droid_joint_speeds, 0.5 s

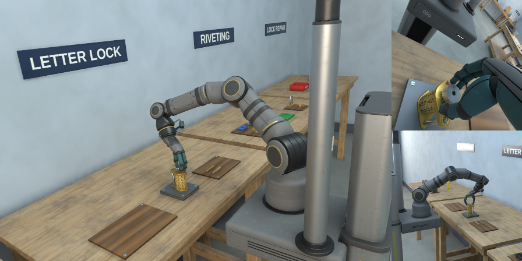R joints 29 51 41 71 -9 98 -140, 462 6 104, 0 0 -100, -87 50 0, 36, tips 13 15 104, 20 63 105, 6 64 105. Torso joints 567. Base. Camera -214 835 595, 55 -77 -32, -83 -56 -7

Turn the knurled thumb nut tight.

[-0.01, 0.01, 0.00, -0.01, 0.00, 0.01, 0.00, 0.73, 0.000, 0.017, 0.000, 0.000, -0.018, 0.000, 0.000, -0.009, 0.000, 0.000, 0.000, 0.000, 0.000]
